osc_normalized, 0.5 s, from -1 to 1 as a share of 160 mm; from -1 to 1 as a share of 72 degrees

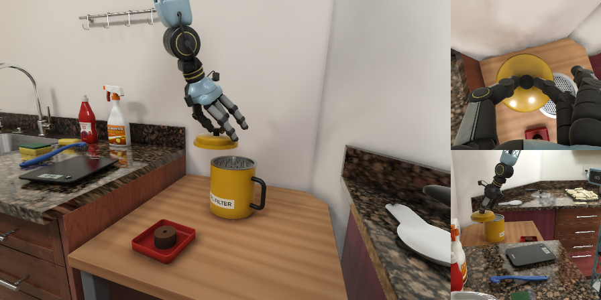R 643 -505 253, 39 -33 -86, -62 -78 1, 23, tips 0 -23 175, 30 96 176, 0 23 178, -30 95 176. Camera -112 -523 368, 97 -2 -25, -2 -100 3

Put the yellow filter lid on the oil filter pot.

[-0.206, -0.119, -0.019, -0.009, -0.011, -0.132, 0.89, 0.000, 0.000, 0.000, 0.000, 0.000, 0.000, 0.000, 0.000, 0.000, 0.000, 0.000, 0.000]
